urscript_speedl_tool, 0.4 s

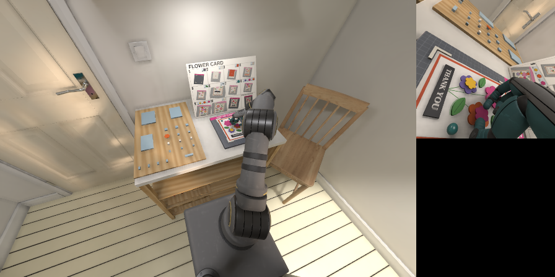R 163 558 567, 0 100 0, -98 0 20, 9, tips 14 22 91, 15 51 92, 6 37 57. Base. Head -18 50. Camera 578, 0 77 64, 100 0 0

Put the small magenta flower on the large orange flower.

speedl(in_tool([0.000, 0.000, 0.001, 0.00, 0.00, 0.00]), a=5)
rq_move(212)
set_thumb([0.001, -0.010, 0.003])
set_index([0.000, 0.011, 0.001])
set_middle([0.000, 0.000, 0.000])
set_base([0.000, 0.000, 0.000])
set_head([0.00, 0.00])
